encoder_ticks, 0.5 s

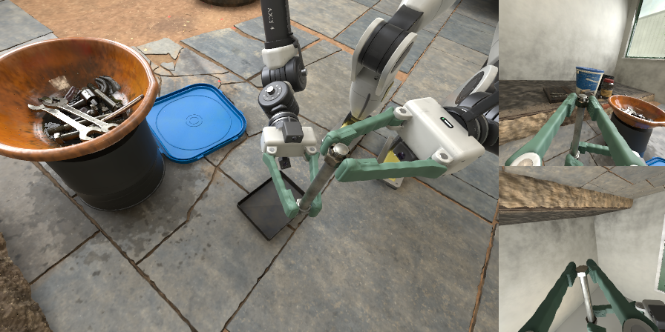R joints 67 21 -101 58 59 19 56, 588 -51 379, 72 69 4, -69 72 -2, 20. L joints 64 20 -91 93 54 -5 -156, 581 -45 520, 83 -55 3, -55 -84 -2, 23. Torso joints 127. Camera 792 -37 747, -47 -29 -83, -62 78 8
2809,2283,896,2708,2722,2264,2688,20,2779,2275,1009,3109,2666,1993,271,23,127

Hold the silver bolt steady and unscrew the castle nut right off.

2809,2283,896,2707,2724,2265,2688,0,2780,2275,1008,3109,2668,1993,266,0,128
